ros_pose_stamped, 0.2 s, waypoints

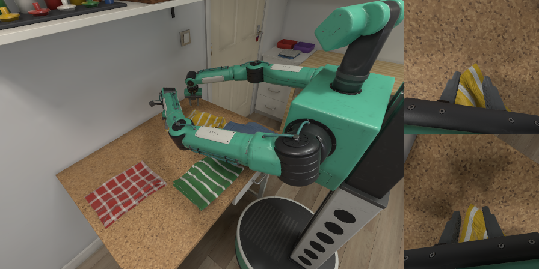R 832 -154 831, 15 -17 -98, -76 -65 0, 38. L 807 112 832, 15 12 -98, 61 -79 -1, 39. Base. Camera 24 658 1555, 51 -55 -66, -76 -65 -4
right_pose: {position: {x: 0.8323, y: -0.1539, z: 0.8309}, orientation: {x: 0.902, y: -0.416, z: 0.102, w: 0.045}}
right_gripper: {position: 0.0380}
left_pose: {position: {x: 0.8067, y: 0.1122, z: 0.8317}, orientation: {x: -0.943, y: -0.319, z: -0.092, w: 0.034}}
left_gripper: {position: 0.0391}
base: {forward: 0.0000, left: 0.0000, turn_left: 0.000}

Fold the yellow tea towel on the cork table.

right_pose: {position: {x: 0.8322, y: -0.1529, z: 0.8319}, orientation: {x: 0.903, y: -0.417, z: 0.096, w: 0.044}}
left_pose: {position: {x: 0.8069, y: 0.1120, z: 0.8310}, orientation: {x: -0.943, y: -0.319, z: -0.092, w: 0.035}}
base: {forward: 0.0002, left: -0.0001, turn_left: 0.000}
